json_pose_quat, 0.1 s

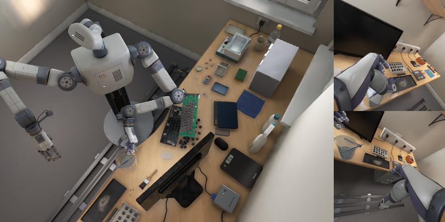R 349 -428 324, 0 0 -100, 100 8 0, 96, tips 15 -12 123, 21 106 124, 4 106 125, -13 107 122, -28 104 102. L 509 -120 251, 36 -80 -47, -91 -41 0, 18, tips 17 -24 107, 17 -70 108, 7 -43 74, -10 -40 66, -21 -39 60. Base. Camera 1024 -62 1568, -42 18 -89, 46 89 -3
{"right": {"position": [0.349, -0.428, 0.324], "rotation": [0.002, -0.676, -0.736, -0.001], "gripper": 0.096, "thumb": [0.015, -0.012, 0.123], "index": [0.021, 0.106, 0.124], "middle": [0.004, 0.106, 0.125], "ring": [-0.013, 0.107, 0.122], "little": [-0.028, 0.104, 0.102]}, "left": {"position": [0.509, -0.120, 0.251], "rotation": [0.278, 0.721, -0.466, 0.432], "gripper": 0.018, "thumb": [0.017, -0.024, 0.107], "index": [0.017, -0.070, 0.108], "middle": [0.007, -0.043, 0.074], "ring": [-0.010, -0.040, 0.066], "little": [-0.021, -0.039, 0.060]}, "base": [0.000, 0.000, 0.000]}

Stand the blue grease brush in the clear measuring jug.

{"left": {"position": [0.500, -0.100, 0.277], "rotation": [0.278, 0.721, -0.466, 0.431], "thumb": [0.017, -0.024, 0.106]}}
